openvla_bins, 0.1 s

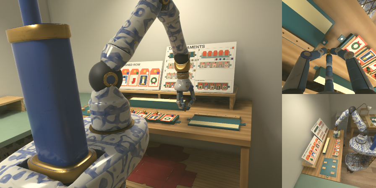R 219 66 1037, 10 97 24, -94 1 35, 9, tips 0 -14 147, 10 6 147, -10 6 146. Base. Camera 1248, -9 -97 -24

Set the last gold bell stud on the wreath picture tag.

113 128 132 126 107 123 0 128 128 128 128 128 128 128 128 128 128 128 128
